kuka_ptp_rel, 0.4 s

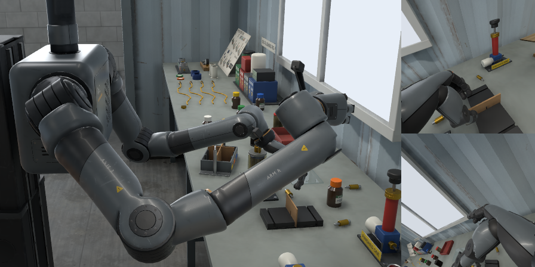R joints 35 45 -15 92 -79 47 -138, 614 -65 403, -8 97 -22, 100 7 -7, 96, tips 17 -13 122, 29 106 123, 6 107 125, -18 107 121. L joints 16 18 -15 102 21 -70 34, 618 155 95, 1 -34 -94, -100 -5 0, 36, tips 17 -20 124, 26 -72 125, 6 -73 125, -13 -40 67. Torso joints 688. Base. Camera 305 -1102 692, 4 94 -33, 100 -5 0

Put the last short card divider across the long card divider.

R: PTP_REL {A1 0.02, A2 0.01, A3 -0.03, A4 0.04, A5 -0.05, A6 -0.03, A7 0.06}
L: PTP_REL {A1 -1.24, A2 -1.51, A3 -1.72, A4 -3.12, A5 -2.39, A6 4.08, A7 0.53}
L: GRIP(21.1)
L: SET_thumb({thumb_x 0.1, thumb_y -3.8, thumb_z 0.0})
L: SET_index({index_x -0.6, index_y 6.3, index_z 0.1})
L: SET_middle({middle_x 0.0, middle_y 5.2, middle_z 0.0})
